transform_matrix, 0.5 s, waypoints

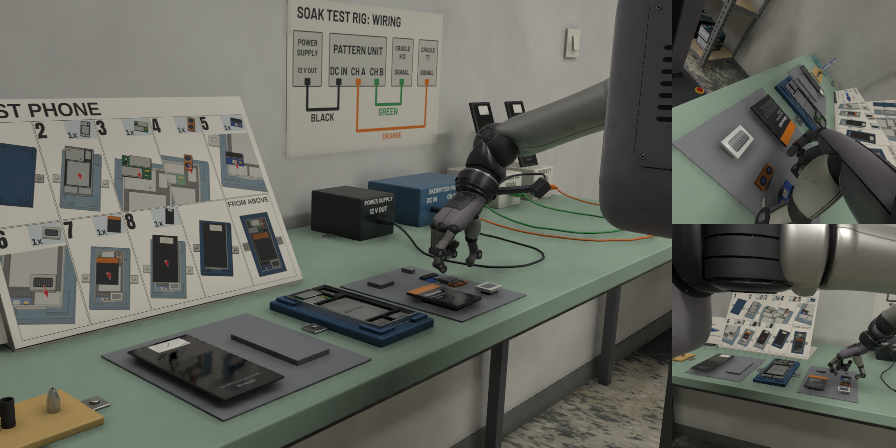R 477 -251 25, 0 0 -100, 2 100 0, 32, tips 13 9 91, 13 70 92, 5 37 62, -8 34 56. Base. Camera -155 598 310, 71 -68 -21, -69 -73 2
matrix: -1.000 0.017 0.000 0.477 0.017 1.000 0.000 -0.251 0.000 0.000 -1.000 0.025; gripper: 0.032; thumb: 0.013 0.009 0.091; index: 0.013 0.070 0.092; middle: 0.005 0.037 0.062; ring: -0.008 0.034 0.056
base: 0.000 0.000 0.000

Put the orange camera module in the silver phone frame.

matrix: -1.000 0.000 -0.001 0.476 0.000 1.000 0.001 -0.251 0.001 0.001 -1.000 0.000; gripper: 0.024; thumb: 0.013 0.014 0.090; index: 0.013 0.065 0.092; middle: 0.005 0.036 0.063; ring: -0.008 0.034 0.055
